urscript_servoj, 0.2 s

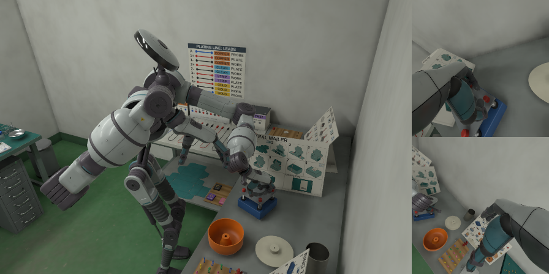R joints 123 111 -63 123 100 -92 14, 348 -579 574, 1 0 -100, 100 0 1, 119, tips 21 -14 152, 30 130 154, 6 130 155. L joints 88 -2 -94 97 36 -110 112, 578 -242 143, 3 8 -100, -94 -34 -5, 14, tips 24 -34 133, 26 -82 135, 9 -55 92. Torso joints 524. Base. Camera 460 -1360 1127, -11 86 -51, 99 11 -3
servoj([2.1484, 1.9368, -1.0998, 2.1385, 1.7517, -1.6126, 0.2364]) # right
rq_move(0) # right
set_thumb([0.021, -0.014, 0.152]) # right
set_index([0.030, 0.130, 0.154]) # right
set_middle([0.006, 0.130, 0.155]) # right
servoj([1.5359, -0.0272, -1.6434, 1.6847, 0.6327, -1.9118, 1.9491]) # left
rq_move(225) # left
set_thumb([0.024, -0.034, 0.133]) # left
set_index([0.026, -0.082, 0.135]) # left
set_middle([0.009, -0.055, 0.092]) # left
set_torso([0.524])
set_base([0.000, 0.000, 0.0000])

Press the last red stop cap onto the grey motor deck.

servoj([2.1494, 1.9364, -1.0976, 2.1379, 1.7524, -1.6138, 0.2364]) # right
servoj([1.6276, -0.0294, -1.6258, 1.7148, 0.7351, -1.9445, 1.9794]) # left
rq_move(224) # left
